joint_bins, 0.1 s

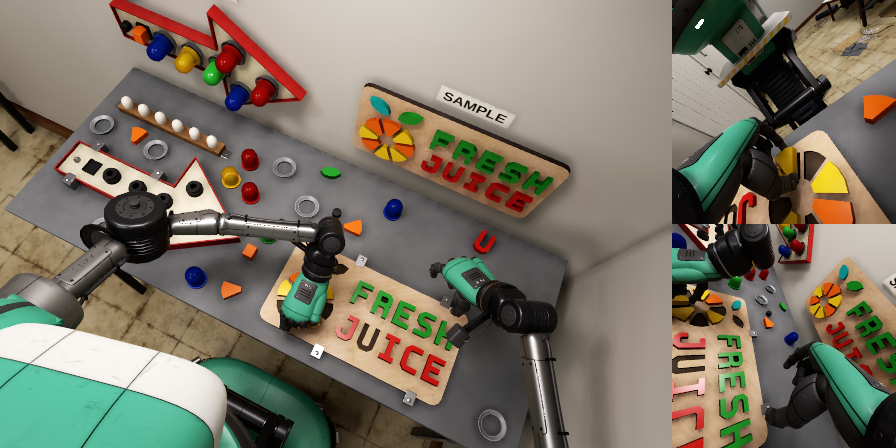R joints 47 75 -45 106 96 -59 -29, 478 -291 143, 0 0 -100, 64 77 0, 44, tips 15 6 125, 15 87 126, 7 43 74, -10 40 66, -21 39 60. L joints 70 9 -86 75 106 -100 -111, 328 -40 35, -10 -1 -99, 99 1 -10, 23, tips 16 -21 124, 16 -72 125, 6 -45 63, -10 -43 56, -22 -42 51. Torso joints 286. Base. Camera 158 -150 960, 39 12 -91, 43 -90 7

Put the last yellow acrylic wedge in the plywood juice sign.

128 128 128 128 128 128 128 116 128 128 128 128 128 128 128 128 128 128 128 128 128 128 128 127 126 128 124 129 126 126 20 128 128 128 128 128 128 128 128 128 128 128 128 128 128 128 128 128 128 128
